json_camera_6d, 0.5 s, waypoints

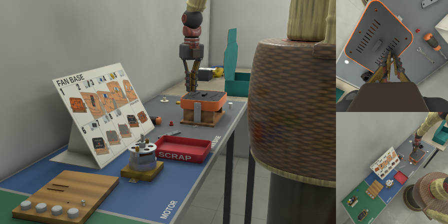R 95 -103 1422, -1 96 27, -93 10 -36, 7. Base. Camera 414, 0 -96 -27
{"arm": {"position": [0.095, -0.103, 1.422], "rotation": [0.375, 0.250, -0.892, -0.927, 0.095, -0.363], "gripper": 0.007}, "base": [0.000, 0.000, 0.000]}

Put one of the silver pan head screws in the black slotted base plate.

{"arm": {"position": [0.095, -0.099, 1.423], "rotation": [0.375, 0.251, -0.892, -0.927, 0.095, -0.363], "gripper": 0.000}, "base": [0.000, 0.000, 0.000]}
